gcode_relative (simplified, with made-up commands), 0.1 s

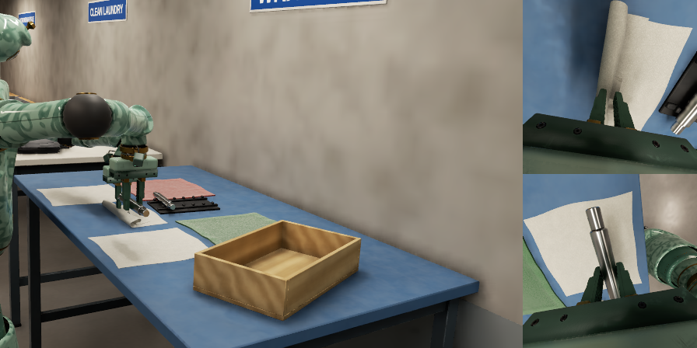R 397 -300 119, 0 0 -100, -100 -1 0, 23. L 478 6 38, 0 0 -100, 100 -1 0, 14. Base. Camera -99 -1630 496, 54 82 -20, 84 -54 6

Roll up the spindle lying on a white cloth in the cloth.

T1 G91 G1 X0.0 Y0.0 Z0.0 A0.0 B0.0 C0.0 S13.3
T2 G91 G1 X2.9 Y0.8 Z0.0
